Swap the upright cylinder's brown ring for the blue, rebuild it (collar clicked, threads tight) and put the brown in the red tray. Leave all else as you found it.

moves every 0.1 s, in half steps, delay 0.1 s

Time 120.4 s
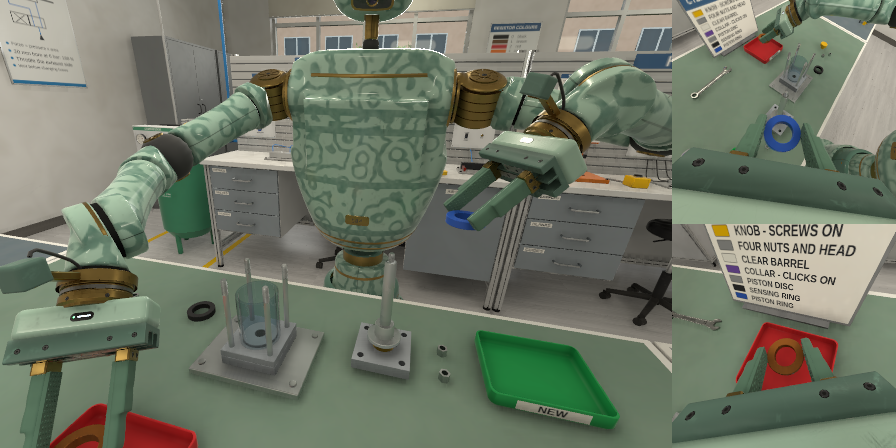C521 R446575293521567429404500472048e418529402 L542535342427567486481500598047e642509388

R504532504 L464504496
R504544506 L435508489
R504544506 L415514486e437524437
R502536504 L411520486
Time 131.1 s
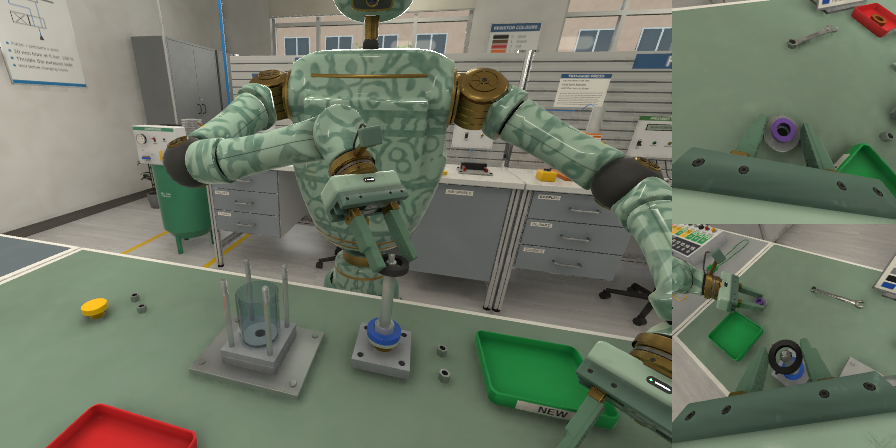C521 R521554338538567436414500449044e433533395 L565587295436567462448500586047e627532380

R500574502e501536522 L498466504
R500556504e503528516 L495448518500506500500
R498534502 L492434536500510500500
R498516502 L487430557500514500500
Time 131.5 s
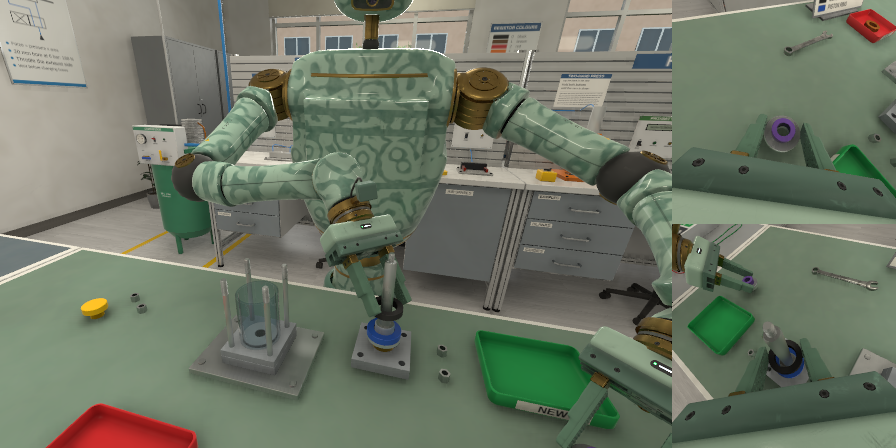C521 R522569338538567436414500449044e433539399 L565579297435567463451500587047e631526382

R500504502 L483430569500520500500
L482430575500522500500
L482430577502522502500
L480432579502522502500
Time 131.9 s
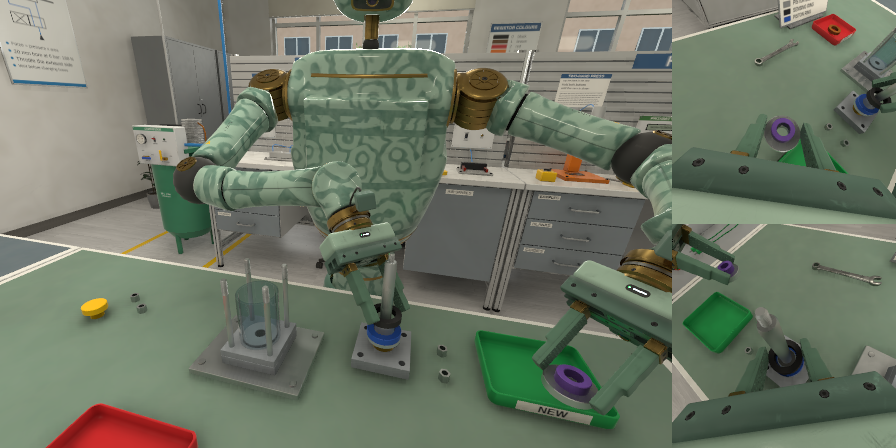C521 R521570338538567436414500449044e433539399 L561565311432567472462501593047e639518387

L480432577500522500500
L483436569500520500500
L485444561500516502500
L488460545500512502500
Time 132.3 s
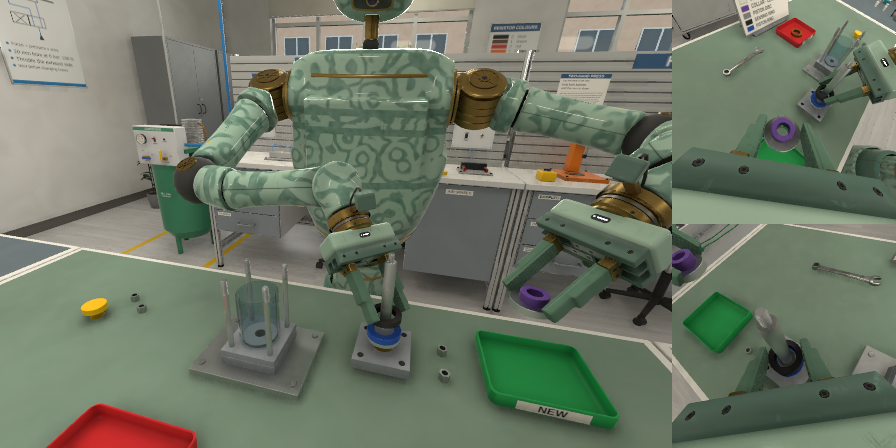C521 R521570338538567436414500449044e433539399 L557551327428567482476500597047e644512392

L493476528500508500500
L497488514
hold
hold
